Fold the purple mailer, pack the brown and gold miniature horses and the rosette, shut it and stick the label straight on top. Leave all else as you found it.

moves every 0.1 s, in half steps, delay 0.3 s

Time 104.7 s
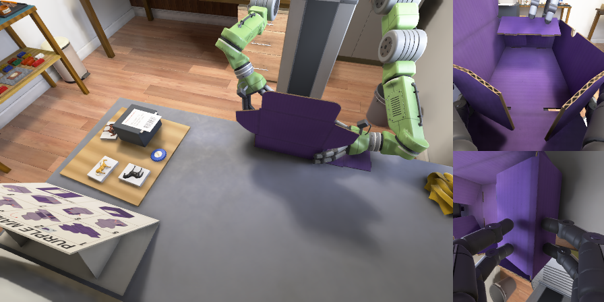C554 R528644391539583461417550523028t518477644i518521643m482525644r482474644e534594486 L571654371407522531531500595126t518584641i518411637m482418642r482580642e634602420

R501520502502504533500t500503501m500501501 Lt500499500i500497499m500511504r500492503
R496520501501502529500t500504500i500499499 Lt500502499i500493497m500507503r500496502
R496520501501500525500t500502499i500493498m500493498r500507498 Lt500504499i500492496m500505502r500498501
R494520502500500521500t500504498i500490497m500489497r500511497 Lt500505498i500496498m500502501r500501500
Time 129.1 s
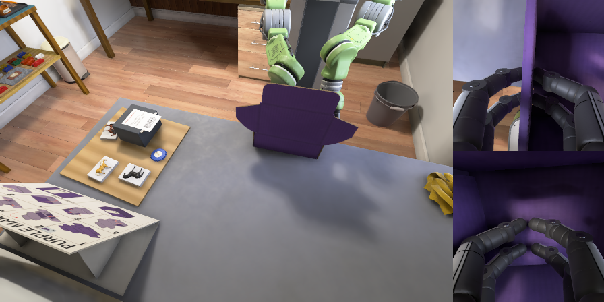C554 R536658381500600500595500468004t518490644i518509645m482511645r482489645e541600458 L575652376497592462404508525003t519510642i518491643m482491643r482510642e624599460

R492400515500512500500 Lt500493497i500517490m500515492r500496500
R476420518502526499500t500497500i500504500m500504500r500496500 L503498501
R455452518502542499500t500491500i500509500m500509500r500491500 L503498495m500514492r500493498
R441480521502556499500t500486500i500514500m500514500r500487500 L502498487500502500500
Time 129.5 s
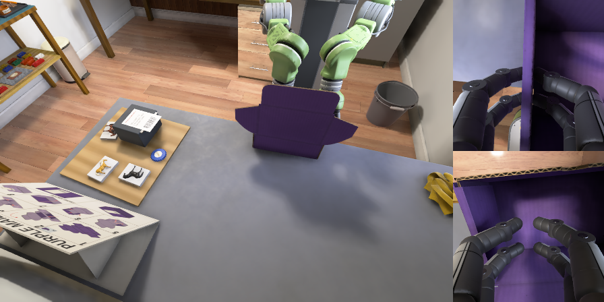C554 R536641382500600499594500467013t518485647i518514647m482514646r482486646e541594458 L574651376497592462404508525004t519511643i518491643m482491643r482512643e624599460

R433492521500564500500t500484500i500517500m500517500r500483500 L504500478500504500500m500512493
R433494521500564500500t500483500i500518500m500518500r500482500 L506500473500504500500
R433496521500564500500t500486500i500515500m500515500r500484500 L507500470500504500500
R433496521501564502500r500490500 L507498470
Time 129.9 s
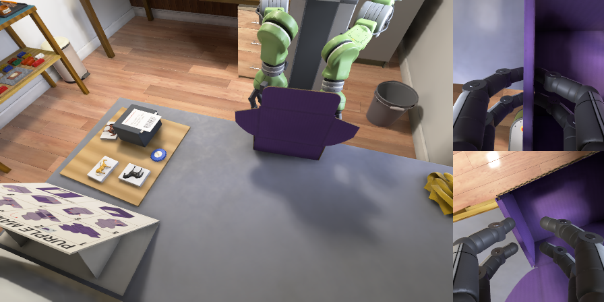C554 R527633386500600500578500438035t518474647i518525647m482525646r482475646e538588460 L575651373497592462404508526004t519512643i518491643m482492643r482513644e624599459

R433494521501564502500 L505500482497502499500
R439494519500558500500 Lt500490496i501518489m501514492r501490496
R462496514500538500500 Lt500491497i501517490m501512494r501492497
R487498506 L501496502500500500500r501492497
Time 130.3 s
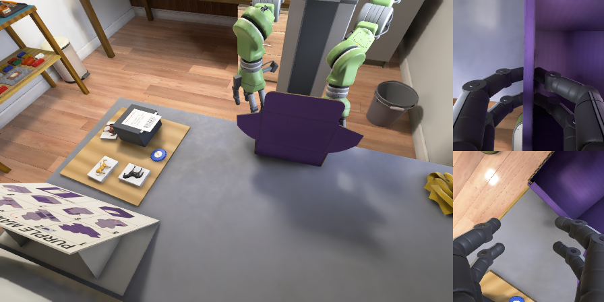C554 R512632390500600500541500409068t518458647i518541647m482542647r482458647e532585463 L576651367496593462404507529004t519512643i518491643m482492643r482513644e623599455

Lr501492497
hold
hold
R501498502
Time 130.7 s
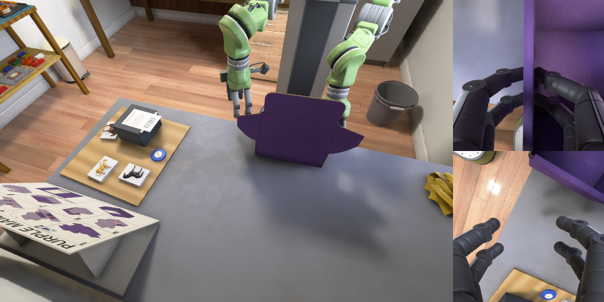C554 R505632392500600500519500402069t518457647i518542647m482542646r482457647e529584464 L576651367496592462405508529004t519512643i518491643m482492643r482513644e623599454

L503500503
L503504503
hold
R503498501
Lt499490495i501519488m501513493r501490496
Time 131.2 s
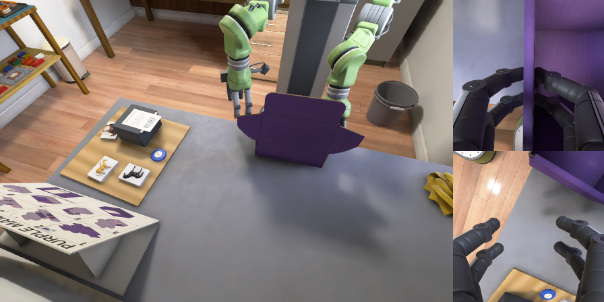C554 R505631392500600500520500402069t518457647i518542647m482542646r482457647e529584464 L576651367496592462405508529004t519512644i518491643m482492643r482513644e623599454

Lt499491496i501517490m501511494r501492497
Li501517490m501511494r501492497
Lt500489495i501520487m501515492r501488495 B505496500
Lt500487494i501523485m501518490r501485494 B513488500
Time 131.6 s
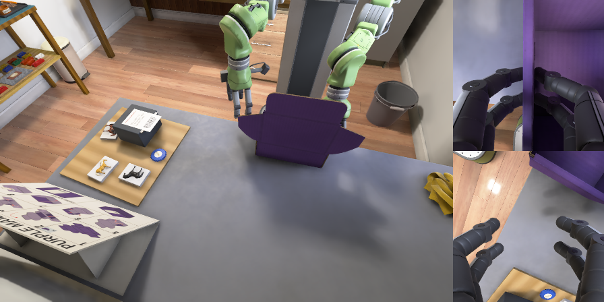C554 R506631392500600500520500402069t518457647i518542647m482542646r482457647e529584464 L576652367496592462405508529004t518511643i518491643m482493643r482513643e623599455

Lt500484492i501526482m501521487r501482492 B523479501
Lt500491496i501518489m501513493r501491497 B531471501
Lt500492496i501517490m501511494r501493498 B538465501
Li501517490m501511494r501493498 B543460501
